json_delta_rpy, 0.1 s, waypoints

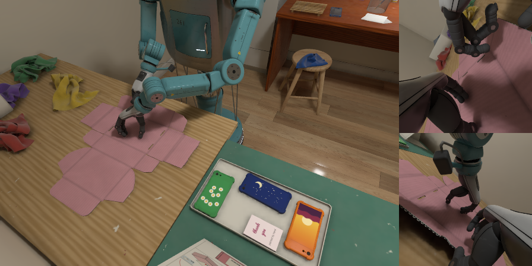R 480 -33 42, 19 -1 -98, 98 -6 19, 25, tips 19 19 106, 16 74 108, 6 44 74. L 608 12 17, 26 4 -96, -36 93 -5, 48, tips 7 -16 123, 19 -79 125, 4 -79 125. Base. Camera 960 566 664, -54 -38 -75, -51 86 -6

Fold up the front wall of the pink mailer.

{"right": {"position": {"x": 7.7, "y": 0.2, "z": -1.0}, "rotation": {"roll": 0.2, "pitch": -0.5, "yaw": 0.0}, "grip": 0.24, "thumb": {"thumb_x": 1.8, "thumb_y": 2.5, "thumb_z": -1.7}, "index": {"index_x": -0.7, "index_y": -0.4, "index_z": 0.2}, "middle": {"middle_x": 0.0, "middle_y": 0.5, "middle_z": -0.3}}, "left": {"position": {"x": -4.8, "y": 2.9, "z": -23.3}, "rotation": {"roll": 0.6, "pitch": 2.1, "yaw": -0.3}, "thumb": {"thumb_x": 7.4, "thumb_y": 1.0, "thumb_z": 1.2}, "index": {"index_x": 2.7, "index_y": 1.0, "index_z": 0.5}, "middle": {"middle_x": 0.0, "middle_y": -0.1, "middle_z": 0.0}}, "base": {"forward": 0.0, "left": 0.4, "turn_left": 0.0}}
